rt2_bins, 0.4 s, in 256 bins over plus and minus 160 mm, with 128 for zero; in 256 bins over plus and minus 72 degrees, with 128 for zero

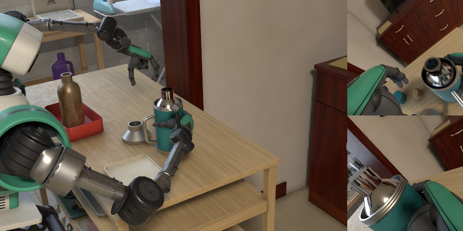R 601 116 115, -16 97 -21, 99 16 1, 96, tips 16 -10 123, 22 106 124, 5 101 127, -12 101 122, -28 99 105. L 558 202 248, 0 -1 -100, -100 5 0, 63, tips 15 -8 124, 24 -86 125, 7 -86 125, -10 -40 65, -21 -39 59. Base. Camera -106 -1211 834, 43 79 -42, 86 -50 -6

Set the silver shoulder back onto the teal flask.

0 128 128 128 128 128 128 32 128 128 128 128 128 128 128 128 128 128 128 128 128 128 128 111 163 70 128 128 149 88 128 128 128 128 128 128 128 128 128 128 128 129 128 128 128 128 128 128
